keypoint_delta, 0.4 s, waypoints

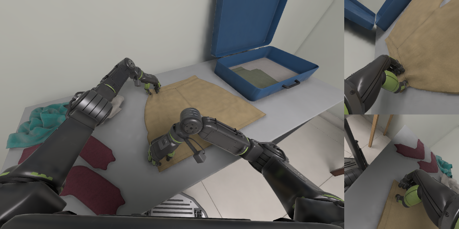R -34 500 181, 1 100 1, -93 2 -35, 24, tips 15 28 124, 21 66 125, 4 69 125, -12 69 122, -28 71 109. L -115 499 597, -1 100 9, -90 3 -43, 26, tips 15 -27 124, 21 -68 125, 4 -69 126, -12 -69 122, -28 -71 109. Base. Head 1 50. Camera 1275, 0 77 64, 100 0 0

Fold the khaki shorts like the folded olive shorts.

R503503502481499491525499508t503531488i499486495m500491498r500495500l500495500 L501505501516500506485501491t502485496i500508498m500506499r500507500l500507500 B500501500
